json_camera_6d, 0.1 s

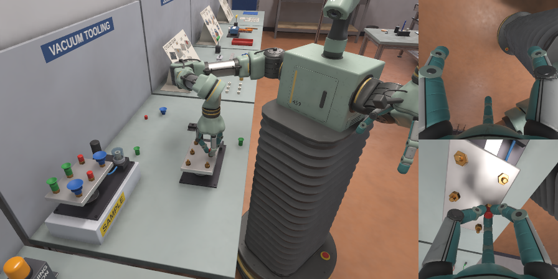R 5 39 963, -1 82 58, 95 18 -25, 9, tips 0 -12 146, 11 6 145, -11 6 146. L 423 12 605, -1 82 58, -62 -45 64, 142, tips 0 82 147, 71 -41 147, -71 -41 147. Base. Camera 700, 1 -82 -57
{"right": {"position": [0.005, 0.039, 0.963], "rotation": [0.304, -0.546, 0.780, 0.952, 0.181, -0.245], "gripper": 0.009, "thumb": [0.000, -0.012, 0.146], "index": [0.011, 0.006, 0.145], "middle": [-0.011, 0.006, 0.146]}, "left": {"position": [0.423, 0.012, 0.605], "rotation": [-0.781, 0.357, -0.513, -0.625, -0.453, 0.636], "gripper": 0.142, "thumb": [0.000, 0.082, 0.147], "index": [0.071, -0.041, 0.147], "middle": [-0.071, -0.041, 0.147]}, "base": [0.000, 0.000, 0.000]}

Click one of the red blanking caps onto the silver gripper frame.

{"right": {"position": [0.005, 0.045, 0.968], "rotation": [0.304, -0.547, 0.780, 0.953, 0.181, -0.245], "gripper": 0.017, "thumb": [0.000, 0.010, 0.132], "index": [-0.016, -0.010, 0.124], "middle": [0.018, -0.010, 0.123]}, "left": {"position": [0.422, 0.012, 0.605], "rotation": [-0.781, 0.356, -0.513, -0.625, -0.453, 0.636], "gripper": 0.142, "thumb": [0.000, 0.082, 0.147], "index": [0.071, -0.041, 0.147], "middle": [-0.071, -0.041, 0.147]}, "base": [0.000, 0.000, 0.000]}
